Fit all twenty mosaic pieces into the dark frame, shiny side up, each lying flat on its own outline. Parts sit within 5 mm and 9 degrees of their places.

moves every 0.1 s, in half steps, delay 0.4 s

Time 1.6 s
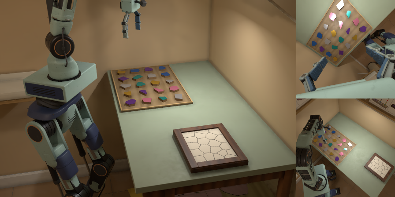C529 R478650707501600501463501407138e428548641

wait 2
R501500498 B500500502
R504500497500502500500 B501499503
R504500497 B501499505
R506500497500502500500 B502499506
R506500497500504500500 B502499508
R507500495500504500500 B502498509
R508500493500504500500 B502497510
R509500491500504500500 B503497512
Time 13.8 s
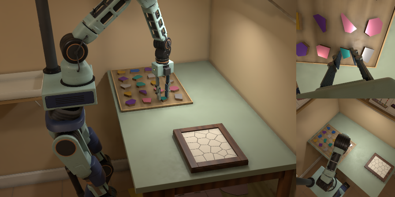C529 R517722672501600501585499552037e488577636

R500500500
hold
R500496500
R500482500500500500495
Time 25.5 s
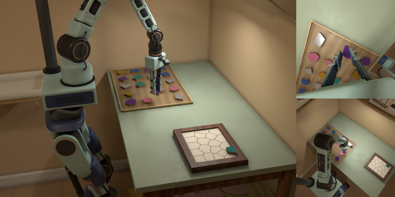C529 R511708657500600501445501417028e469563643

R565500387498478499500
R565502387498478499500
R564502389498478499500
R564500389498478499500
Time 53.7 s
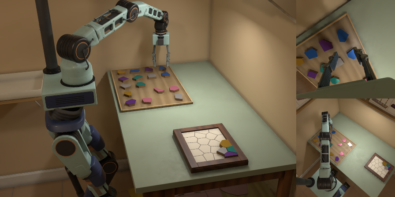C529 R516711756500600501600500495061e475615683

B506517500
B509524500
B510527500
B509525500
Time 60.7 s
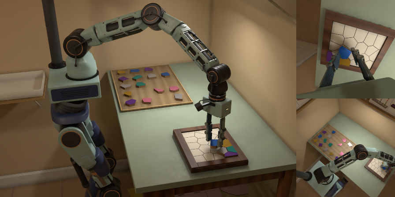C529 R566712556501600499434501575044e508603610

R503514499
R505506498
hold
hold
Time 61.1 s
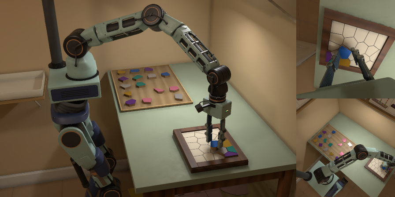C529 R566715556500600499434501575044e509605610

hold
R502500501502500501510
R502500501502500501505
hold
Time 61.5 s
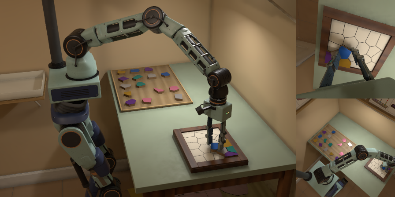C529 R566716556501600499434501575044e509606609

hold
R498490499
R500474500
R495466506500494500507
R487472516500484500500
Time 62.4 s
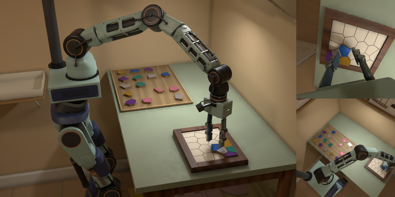C529 R566711557500600500431500573054e507602611

R436498584501426503500e463436537
R436498584501424503500e461440527
R435498586502422501500e458442521
R437498587502424501500
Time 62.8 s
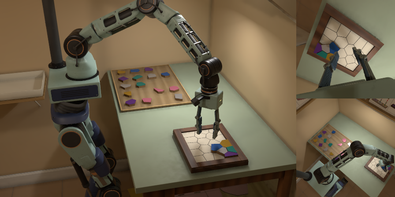C529 R556709570501600499408501539056e501587620

R435500586501424503500
R437500587501422503500
R438500585503424504500
R436500584501424503500
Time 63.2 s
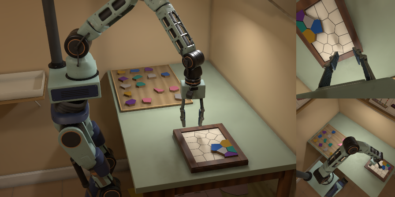C529 R542709588501600499402501482056e492573625

R436500584501424503500
R438498585502426501500
R437498587502424501500
R435500586501424503500
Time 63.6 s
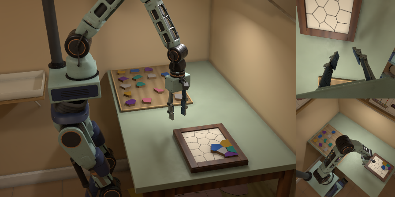C529 R528709607501600500428500431056e482565628

R435500586501424503500
R438500585502424501500
R436500584502424501500
R438500585502424501500
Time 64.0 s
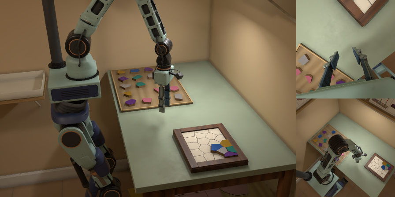C529 R514709626501600500478500403056e475559632

R438500585502426501500
R436500584502424501500
R436502584502424501500
R438504585502424501500
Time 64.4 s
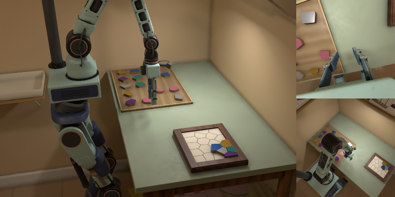C529 R500709644501600500535500406056e469556639

R438506585502424501500
R435510586502424501500
R442514578502432501500
R453518566502442501500
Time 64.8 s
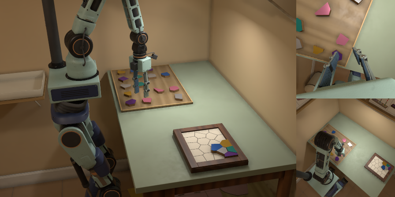C529 R486709663501600500581500441056e463555648

R467518546502458501500
R478518529502474501500
R487514516502486501500
R495508506
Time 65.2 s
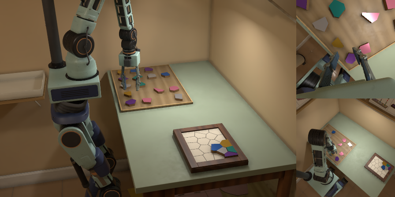C529 R473711681501600501600500491056e460558660

hold
R500500500500500500500
hold
hold
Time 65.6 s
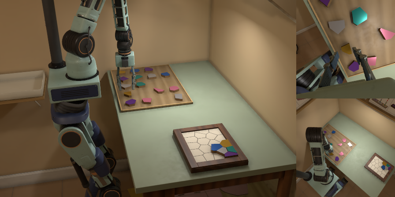C529 R469715687500600501600500510056e460560665

R504518500500500500496
R507534499498500499491
R506532501
R504520502
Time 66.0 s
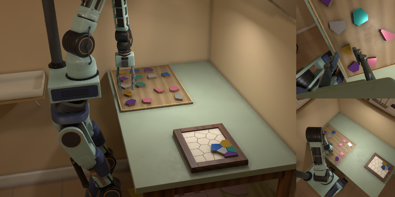C529 R469715687500600501600500510056e460560665

R500510500
R500506500
hold
R500500500500500500488
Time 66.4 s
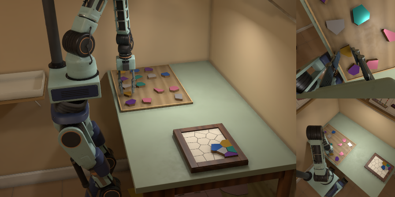C529 R470721687500600500600500510047e462565671

hold
hold
hold
R500498500
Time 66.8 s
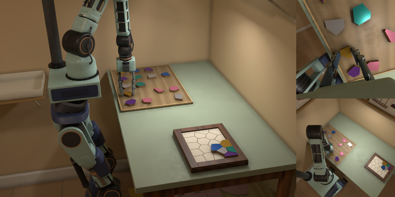C529 R470722687500600501600500510047e462566672

R500482500
R502466496500502500495
R507460486500508500500
R519462472499518502500
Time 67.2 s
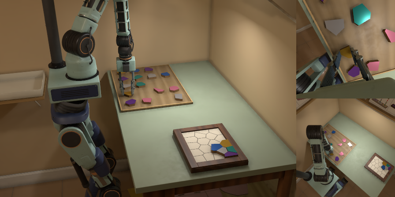C529 R470722687500600501600500510039e462565672

R537464447499534502500
R554470422500550500500
R565478405500560500500
R569486401500564500500
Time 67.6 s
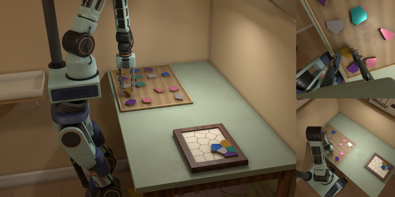C529 R471715685501600501600499505038e461559662

R569490398498566499500
R568494395498566499500
R567496397498564499500
R569498396497564501500
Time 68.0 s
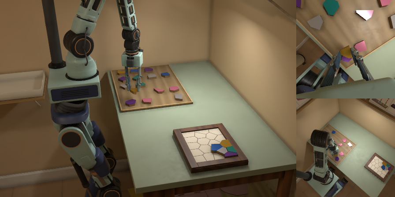C529 R483709668500600501595501468038e465555645

R569500398497564501500
R569502398498566499500
R569500396498566499500
R570500395498566499500
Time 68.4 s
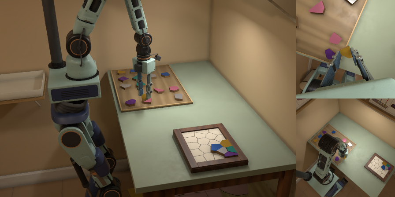C529 R496707648500600501572501431038e468555635

R569500398496564498500
R569500396496564498500
R569500398498564499500
R569502398498564499500
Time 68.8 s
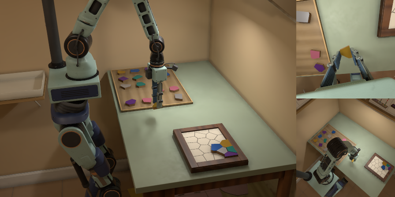C529 R513707622499600501524501403038e475560623

R569502396498564499500
R569500396498566499500
R569500396496566498500
R569500398496564498500
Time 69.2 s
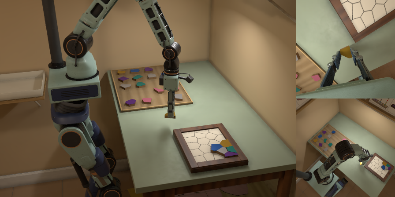C529 R528707600499600501476500403038e483566616

R570502399496564498500
R569504396499564497500
R570506395499566497500
R568508400497562496500
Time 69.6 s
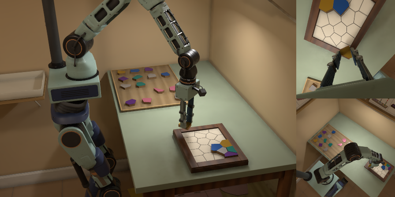C529 R543707577499600500432499426038e493577610

R560510414496554498500
R548514428496544498500
R534516452497530496500
R519516472499516497500
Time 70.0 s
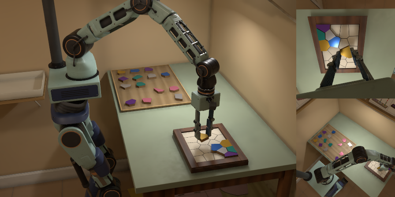C529 R558708555499600500405499467038e502595601

R511508488499508497500
hold
hold
R499500502
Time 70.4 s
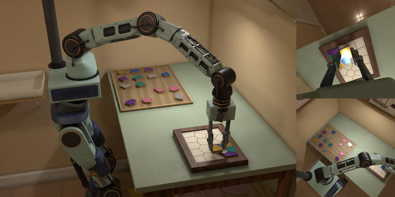C529 R567711542499600500400499496038e505610593

hold
hold
R501508503500498500500
R500514504500496500500
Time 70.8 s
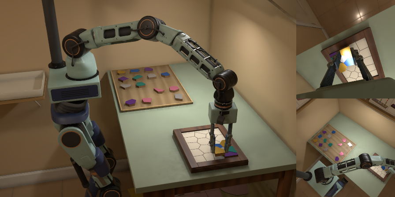C529 R568712541500600499400500498038e505610593

R500518504
R499516502
R501510503
R504504505
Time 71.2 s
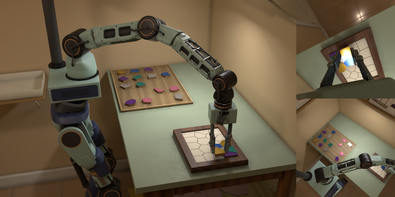C529 R568713541500600499400500497038e505611593

R503502506
hold
R500502500
hold
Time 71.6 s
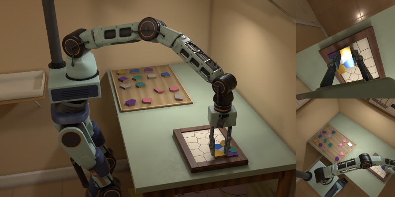C529 R569716542500600499400500496038e506612593

R500502500
R500502500
hold
hold
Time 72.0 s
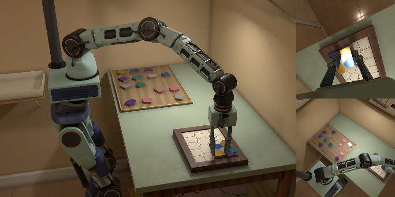C529 R569716542500600499400500496038e506612593

R500500500500500500510
R500500500500500500505
hold
hold
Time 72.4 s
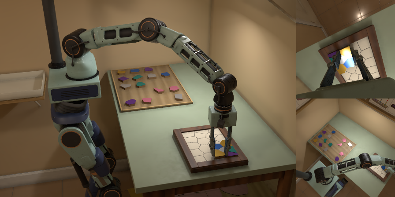C529 R569716542500600499400500496038e506612593

R500496500
R500482500
R499468502500498500523
R493470514500492500500
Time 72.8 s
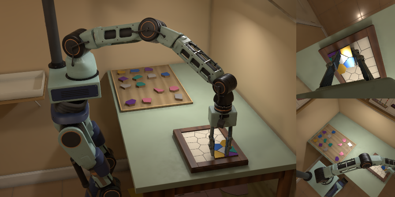C529 R569716542500600499400500496043e506612593

R486480531499484502500
R472486562499468502500
R459490589502454501500
R448492606502446501500
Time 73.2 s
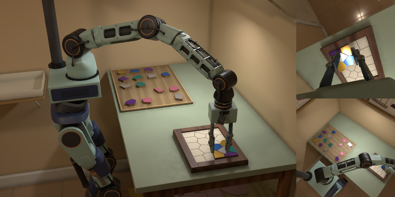C529 R568711543500600499400500494056e505608595

R447496607499444502500
R447498612501442503500
R445500616501440503500
R443500615501440503500
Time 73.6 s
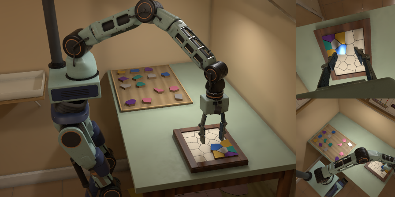C529 R562709558501600499405500468067e503596602

R445500616503442504500
R446500614503442504500
R447500610502442501500
R447498612502442501500
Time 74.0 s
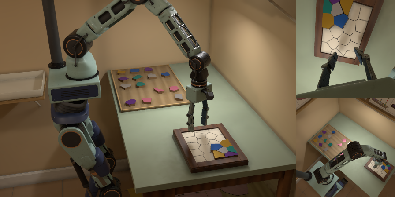C529 R548709585501600499432500427067e494577616

R447498612501442503500
R447500612501442503500
R446502614501442503500
R447500612502442501500
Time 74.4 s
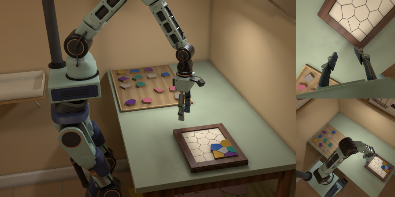C529 R536709610501600499471500404067e486568624

R447500612502442501500
R447500610501442503500
R447500612501442503500
R447500612502442501500
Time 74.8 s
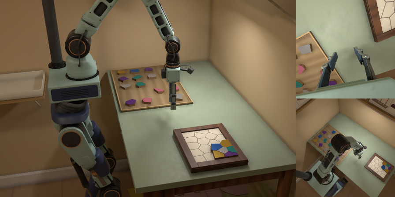C529 R525709635501600499515499401067e480563634

R446500614502440501500
R447502610502442501500
R447502610502442501500
R448504613502442501500
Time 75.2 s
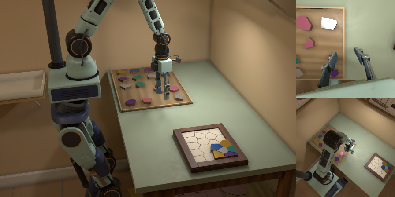C529 R513709660500600499556499417067e475561644

R447506612502442501500
R448510613502442501500
R449512607502444501500
R455516596502450501500
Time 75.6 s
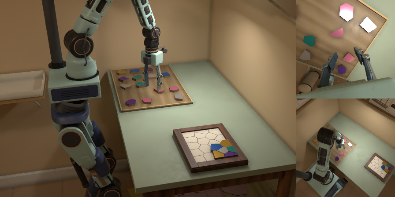C529 R501709684500600500586499450067e471562655

R463518576502462501500
R476518551502474501500
R486518531502484501500
R494512515502492501500
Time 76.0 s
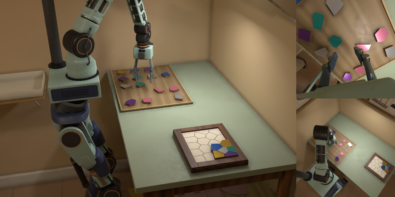C529 R490712707500600500599500489067e470567667

R498504504
hold
hold
R504512497501502498496
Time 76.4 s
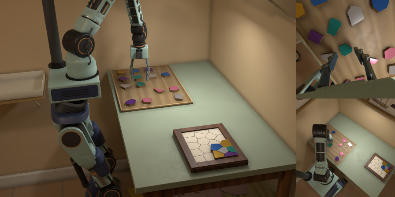C529 R486716715499600500600501504067e470571672

R506526497501502498491
R504528497501502498500
R502520501
R500510500
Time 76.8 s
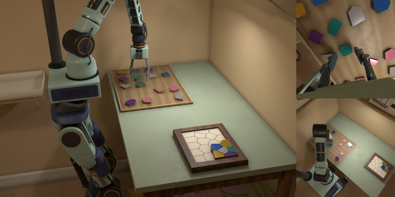C529 R486717715500600501600500503064e470571673

R500504500
hold
R500500500500500500488
R500500500
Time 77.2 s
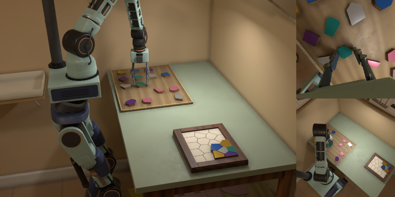C529 R487721715501600501600499502058e471574675

hold
hold
R500498500
R500482500500500500495
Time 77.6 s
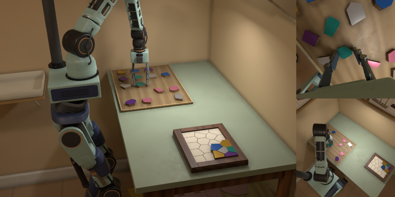C529 R487721715501600501600499502050e471574675

R501466498
R507460486500506500500
R517462468499514502500
R534464439501528503500
R546472411499540502500
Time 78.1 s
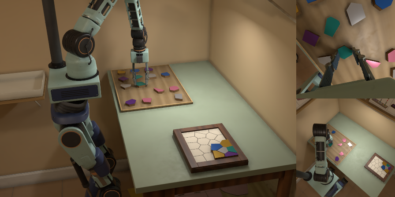C529 R487719715501600501600499502049e470571673

R554480395500546500500
R559486391500550500500
R561492387499552502500
R558496388497550501500
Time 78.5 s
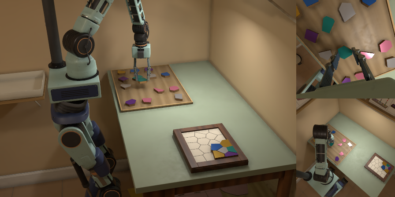C529 R492711705500600502599500487049e470565662

R558498388497550501500
R560498389498550499500
R562500385498552499500
R561500387498552499500
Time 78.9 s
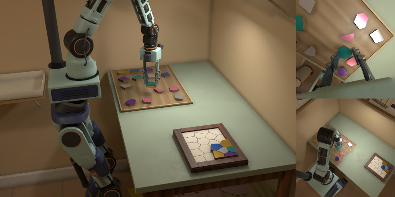C529 R505708680500600502587501451049e474561649

R561500387498550499500
R562500385498550499500
R562502385498552499500
R561500387498550499500
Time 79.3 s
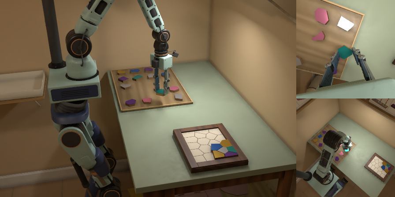C529 R518708656500600501562501422049e478562638

R559500386498550499500
R559500386498552499500e529528466
R561502387498552499500e533534467
R562502388498550499500e532536465
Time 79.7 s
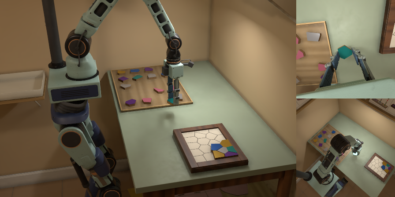C529 R532708631500600500528500404049e483566627

R561502387498550499500e534542461
R562502385499552497500e535548459
R562506385499550497500
R559508391498548499500
